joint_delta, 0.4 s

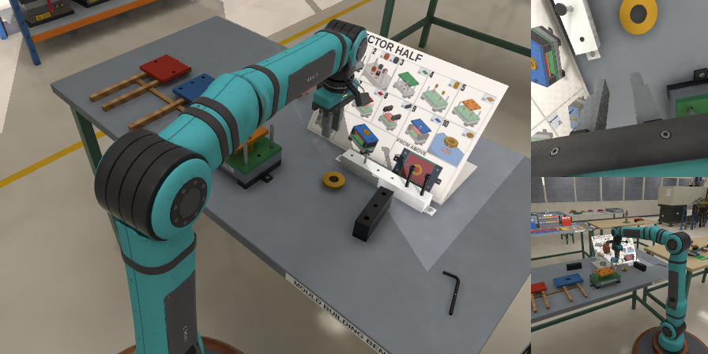R joints -25 1 97 0 81 -80, 614 263 122, 0 1 -100, -97 -26 0, 26. Base. Camera 25 -404 793, 38 62 -69, 86 -51 1

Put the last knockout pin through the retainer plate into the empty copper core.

R573533488496477427500 B500500500
